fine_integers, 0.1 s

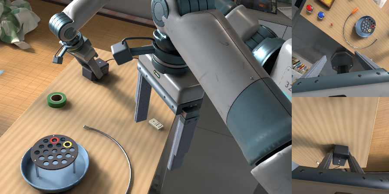R 406 -646 23, -46 -19 -87, 39 -92 0, 55. L 521 -35 306, 0 0 -100, 0 -100 0, 119. Camera 793 316 755, -43 -65 -63, -88 47 12
40569,-64605,2307,28816,5830,-7707,5476,52144,-3527,30646,-31395,-22,28,11935

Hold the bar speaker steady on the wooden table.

40672,-63704,3845,29125,4978,-7805,4482,51539,-4546,29850,-31448,802,-25,11335
